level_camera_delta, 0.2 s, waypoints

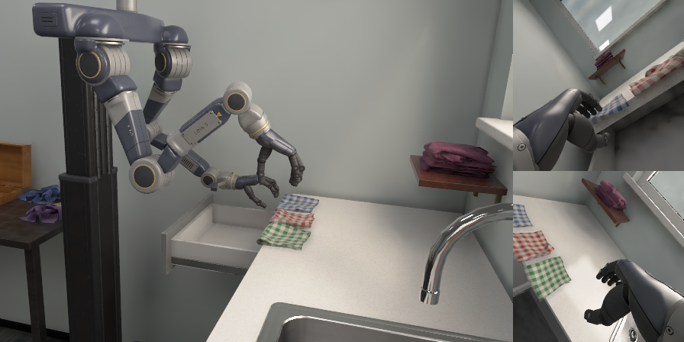R 69 315 1121, 0 100 0, 98 0 19, 65, tips 15 7 124, 21 87 126, 4 86 125, -12 87 122, -28 89 109. L 71 519 1573, 72 67 -19, -65 74 17, 45, tips 15 -17 124, 21 -77 126, 4 -77 125, -12 -78 122, -27 -80 110. Base. Camera 1442, 1 25 97, 100 -5 0

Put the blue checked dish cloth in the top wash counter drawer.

R500500500500500500501i500500500m500500500r500500500l500500500 L501500500500500500501t500500500i500500500r500500500l500500500
